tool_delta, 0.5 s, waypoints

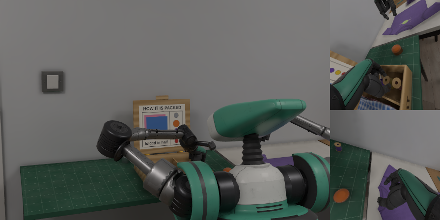R 440 591 1551, -11 99 -9, 8 10 99, 25, tips 15 19 125, 15 75 125, 6 44 74, -10 40 66, -21 39 59. L 188 674 1444, 3 100 6, -50 7 -86, 11, tips 15 -29 124, 15 -66 125, 6 -45 63, -10 -42 56, -22 -42 51. Base. Camera 1502, 2 28 96, 100 -8 0

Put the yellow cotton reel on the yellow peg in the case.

R591541513496503476499t500500500i500499500m500500500r500500500l500500500 L495502456499499497504t500503500i500497500m500500500r499500500l500500500 B500500500
